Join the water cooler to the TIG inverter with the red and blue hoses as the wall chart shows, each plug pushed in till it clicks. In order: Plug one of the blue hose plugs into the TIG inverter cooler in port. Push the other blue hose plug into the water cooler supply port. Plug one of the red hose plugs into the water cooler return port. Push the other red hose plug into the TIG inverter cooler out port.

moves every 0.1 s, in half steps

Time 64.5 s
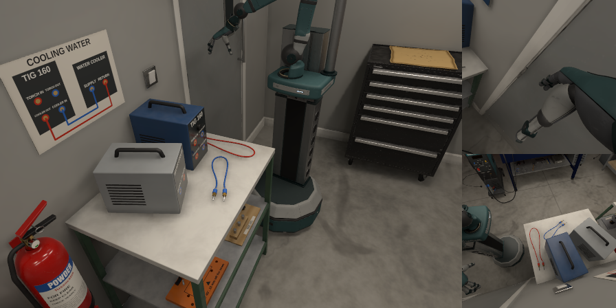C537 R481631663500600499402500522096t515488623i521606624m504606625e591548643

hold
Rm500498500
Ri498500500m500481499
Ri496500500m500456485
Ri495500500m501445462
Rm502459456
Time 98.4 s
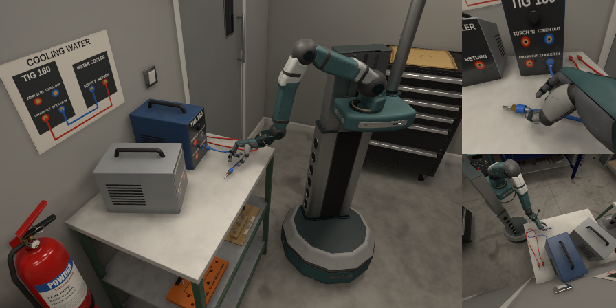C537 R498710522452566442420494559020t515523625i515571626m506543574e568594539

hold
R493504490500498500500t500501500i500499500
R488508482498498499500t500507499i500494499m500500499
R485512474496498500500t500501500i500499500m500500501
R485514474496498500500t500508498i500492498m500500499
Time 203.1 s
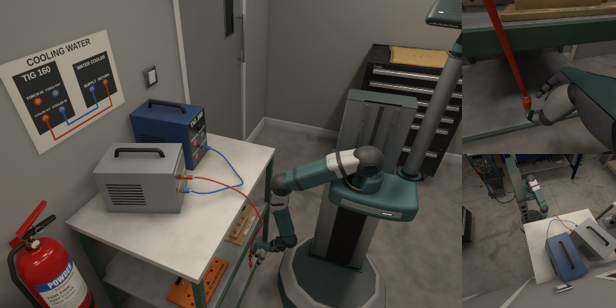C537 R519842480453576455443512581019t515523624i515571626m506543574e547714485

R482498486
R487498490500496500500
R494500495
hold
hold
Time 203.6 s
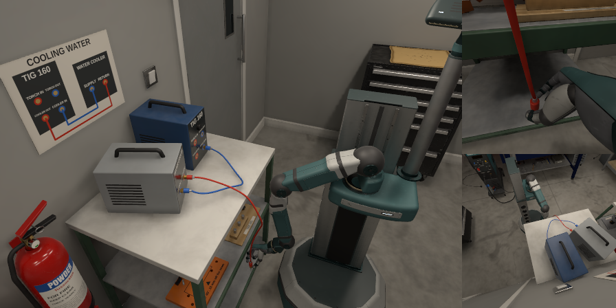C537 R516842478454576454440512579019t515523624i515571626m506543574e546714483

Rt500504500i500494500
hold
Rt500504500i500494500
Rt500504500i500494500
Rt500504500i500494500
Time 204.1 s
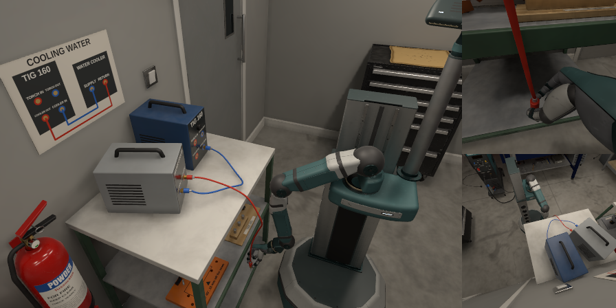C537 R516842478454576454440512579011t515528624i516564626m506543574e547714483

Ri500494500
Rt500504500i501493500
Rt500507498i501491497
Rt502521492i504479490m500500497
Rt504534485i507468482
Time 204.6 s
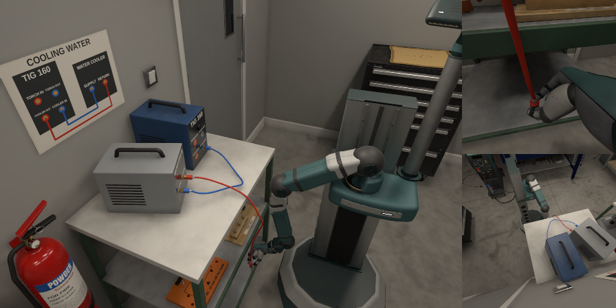C537 R516842478454576454440512579005t515530624i517558625m506543573e547714483

Rt505537483i507466481m500500497
Ri506466481m500500497
Rm500500497
Ri507466481m500500497
Rm500500497
R502500501
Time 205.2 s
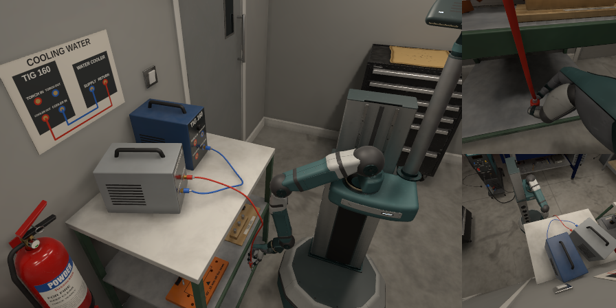C537 R516842478454576454440512579004t515531624i516558625m506544568e547714483

R511500505501500498500m500500497
R523500508503500493500
R536500514505500489500m500500497
R547498517507498485500
R557492519508496482500
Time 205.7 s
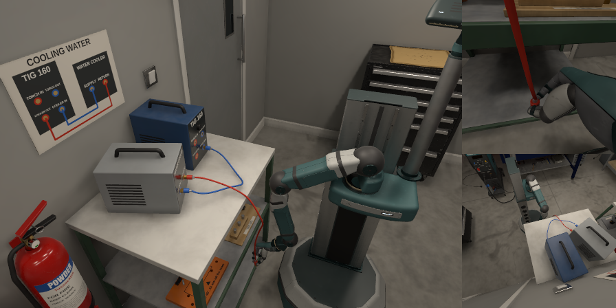C537 R524842481460581457441514579004t515531624i516558625m506544564e546711486

R565484522508496477500m500501499
R571472523510492472500
R573458524510486467500
R566446519510482467500
R557436515508480468500
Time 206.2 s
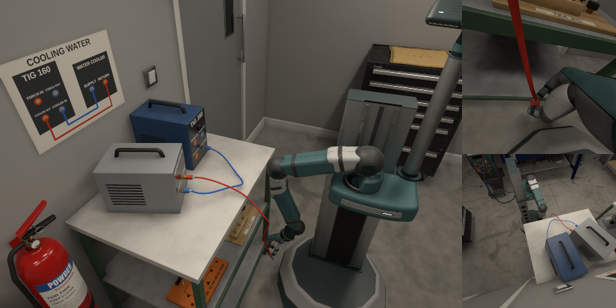C537 R541835487483591462439521576005t515532624i516558625m506545563e543697496

R545428511507478470500
R535422509506474472500
R526420505505470474500
R521418503502470475500
R516414498502468477500
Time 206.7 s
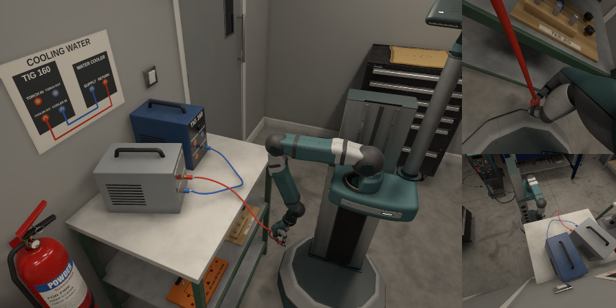C537 R553815489515593467429533563005t515532624i516558625m506545563e542671502

R511412496501468478500
R504412495500466480500
R501412494500466480500
R497412492499466482500
R496412489498464484500
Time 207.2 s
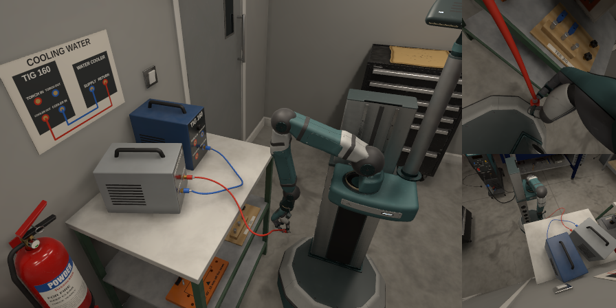C537 R556790489542588478420547538005t515532624i516558625m506545563e547643497

R494412489498464484500
R491410490498464484500
R488410488498464486500
R489410486498464486500
R488412488496464485500
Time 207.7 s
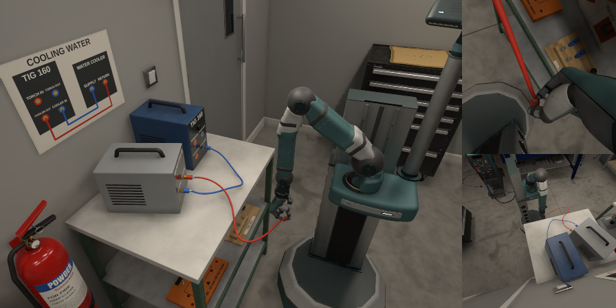C537 R555765487558582494419558509005t515531624i516558625m506545563e559618488

R486410487496464485500
R483410488497464488500
R483408488496464489500
R483408488496464489500
R481410489496464489500
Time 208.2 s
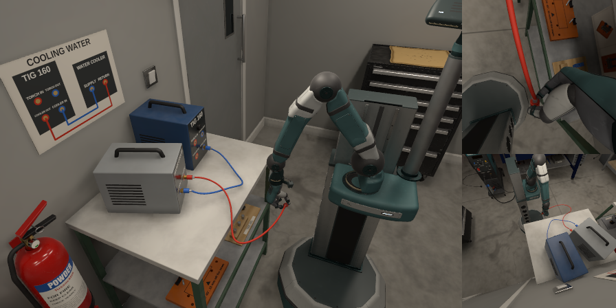C537 R552741484565575512427566481005t516531624i516558625m506545563e576603480

R478410490496464489500
R476408489495464491500
R473406488495464491500
R468406488494462493500
R465408491495464496500
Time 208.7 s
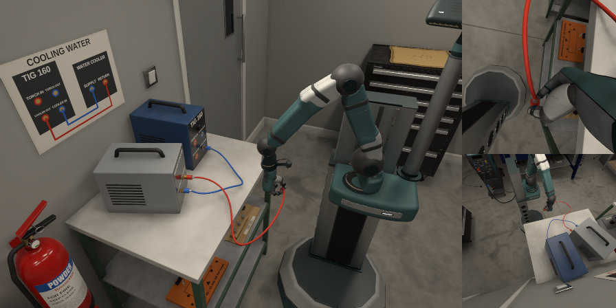C537 R546718482563572529441569458005t516531624i516558625m506545563e589595475

R460410491496466498500
R453412492497466503500
R446418493498466505500
R437426494497470512500
R430436495499474517500
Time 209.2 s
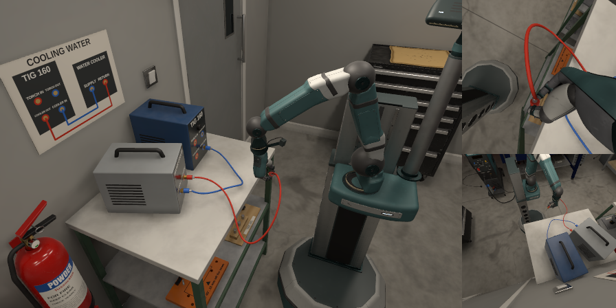C537 R532693480546576546456565438005t516532624i516558625m506545563e595593472

R419452499500480524500
R413468503500484529500
R412484506502488534500
R411494508503490537500
R415502514503488537500
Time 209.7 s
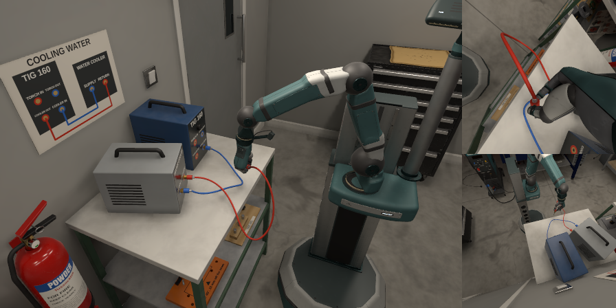C537 R508686481517584552450553432005t516532624i516558625m506545563e593594472

R417508520506486536500
R424512527509482535500t506536482i507466481
R433514533512480532500
R445520539515476526500
R454524545518474523500
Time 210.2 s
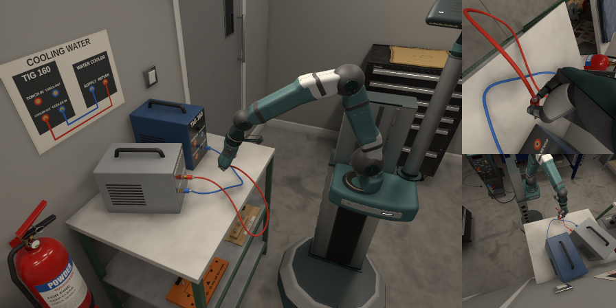C537 R488689488485579559448545427005t517532624i516558625m506545563e587596474

R466530551520474518500t503535483
R475532555522472514500
R485534559525472509500
R488534560525472507500
R490536561526472505500
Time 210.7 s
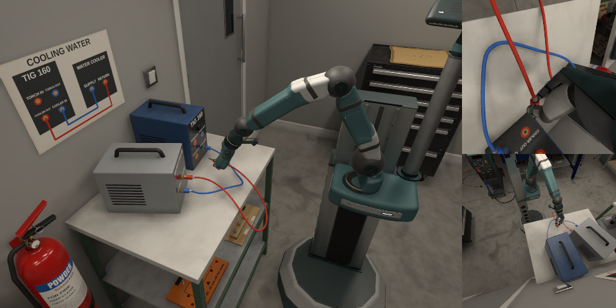C537 R480696503460563567462555426005t518532624i516558625m506545563e582599478

R487536562527474503500
R485532557525478502500
R483528552521482503500
R481522542517486501500
R480518535513488499500
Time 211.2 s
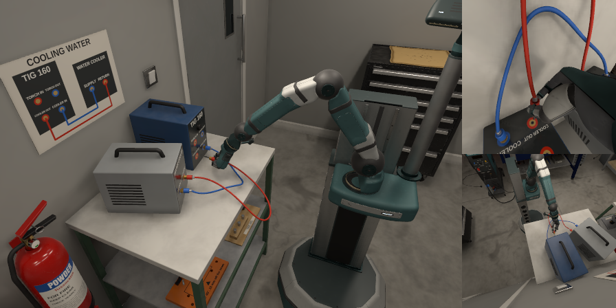C537 R475704517445547569474569433005t518532624i516558625m506545563e575603483

R480512524
R485508515504498502500
hold
hold
R500498500t501535483
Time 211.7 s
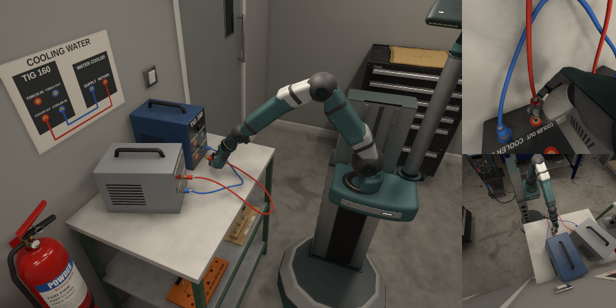C537 R471706521443544569476572435005t518532624i516558625m506545563e572606484

hold
R497500501
R487504499500498500500
R477506496
R482504496
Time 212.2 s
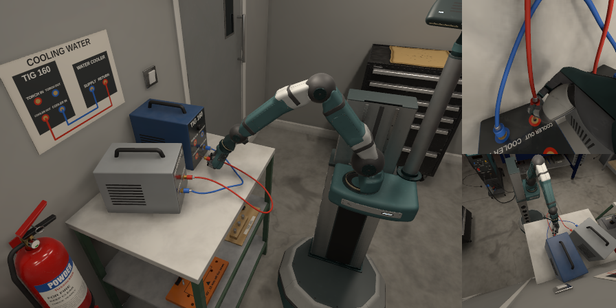C537 R469706520443544569477572434004t517532623i516558625m506545563e570607485

hold
hold
hold
R499500502
R497500503
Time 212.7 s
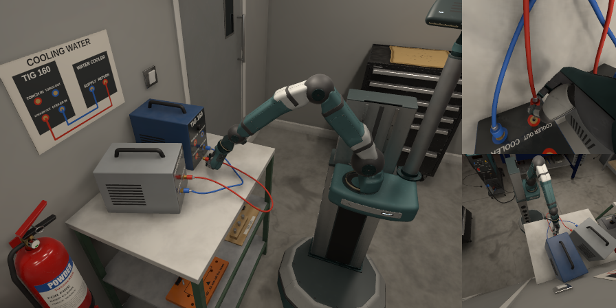C537 R468707521443544569477572434004t517532623i516558625m506545563e570607485

R497500503
R497500503
R497500503
R495500502
R495500502
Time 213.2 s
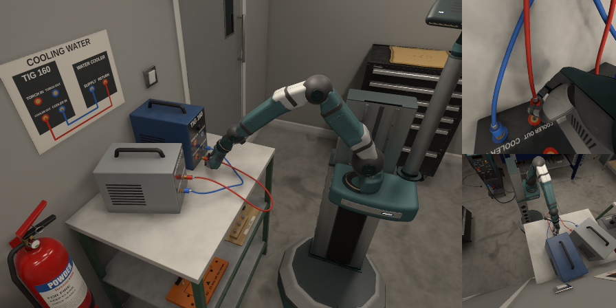C537 R466707521443544569477572434004t517532623i516558625m506545563e569608485

R495500502t501534484i507465480
R495500502
R495500502
R491498505
R489498506
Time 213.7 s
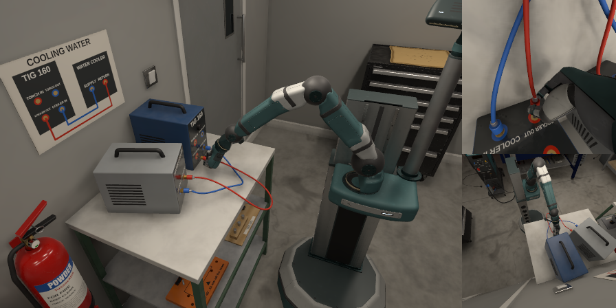C537 R465706522443544569477572435004t517532623i516558625m506545563e568609485

R489498506
R488496508500500500500
R485498509
R483498508
hold
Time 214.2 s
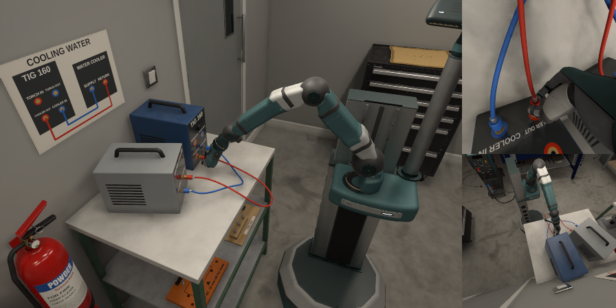C537 R463706523443545569477572435004t516532623i516558625m506545563e567610486

R492498503
hold
hold
R497500503t500518494i503481492
R502500501t500499500i500499500
R503500499t500498500i499502500
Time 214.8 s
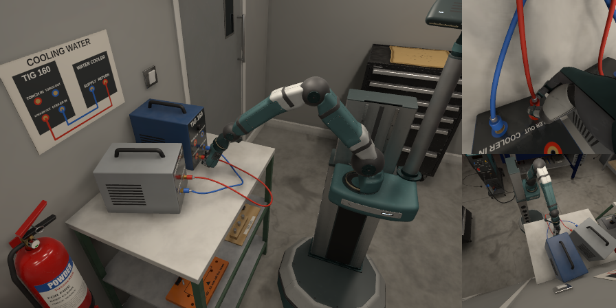C537 R463706523443544569477572435007t516530624i517560626m506545563e567610486

R505500498t500496500i499504500
R512500497i499504500
R520498494t499504500i500495499m500499511
R522498495t501515497i502484495m500499509
R520498496t502524493i504475491m500500504
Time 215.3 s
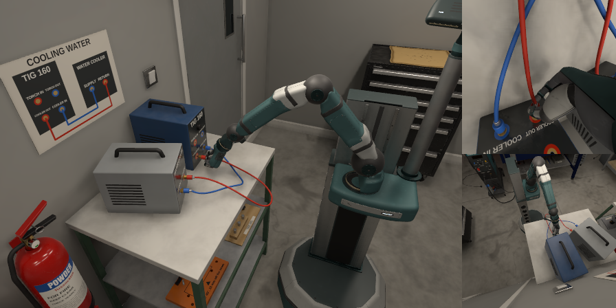C537 R467706522443544569477572435000t516535623i517555624m506543571e569608485

R512498499m500500497
hold
R502498496t503516494i498486493m500500497
Rt503517493i497487493m500500497
Rt503519492i499484492m500500497
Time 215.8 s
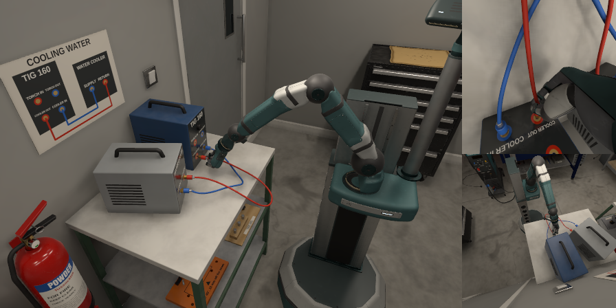C537 R468706522443545569477572435000t513539622i518549623m506544567e570607485

R497496497500500500500i502483492m500500497
Rm500501498
Rt505520492i503482491m500501498
Rt505521492
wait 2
R493494497
R487494499499500502500
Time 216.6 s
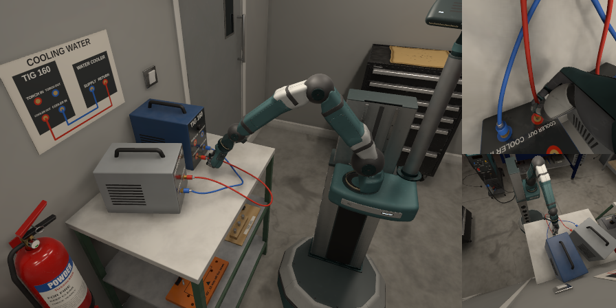C537 R468706523444545569477572434000t512539623i517549623m506545563e570608485

R483494503499502502500
R479494504t505521491i504482491
R473494506
R471492507
R466492507
